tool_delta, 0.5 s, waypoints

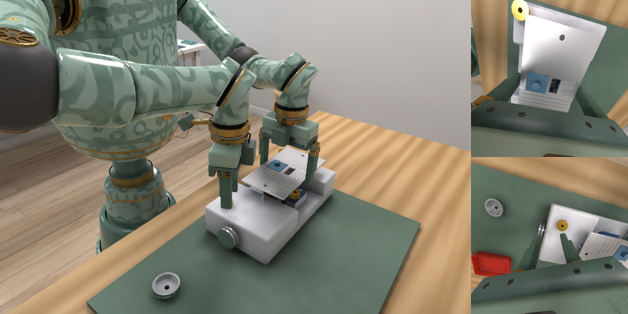R -10 376 500, 0 100 1, 20 -1 98, 42. L 114 397 622, 0 100 -1, 78 0 -62, 106. Base. Camera 513, 0 51 86, 100 0 0

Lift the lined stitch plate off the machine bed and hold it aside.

R492510500500500555500 L597500496500500500489 B500500500
